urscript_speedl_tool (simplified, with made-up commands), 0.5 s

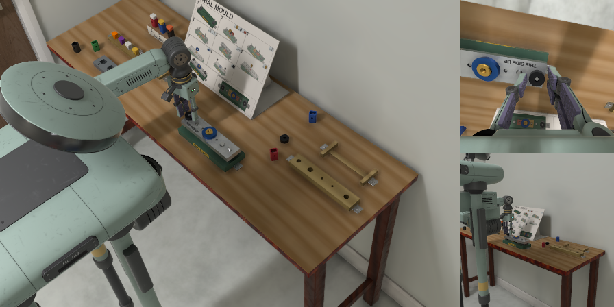R -257 1356 1326, 0 100 -1, -77 0 64, 38. Base. Camera 1437, -7 76 64, 100 9 0

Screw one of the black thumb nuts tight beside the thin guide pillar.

speedl(in_tool([-0.001, 0.000, 0.000, 0.01, 0.00, -2.06]), a=5)
rq_move(175)
set_base([0.000, 0.000, 0.000])
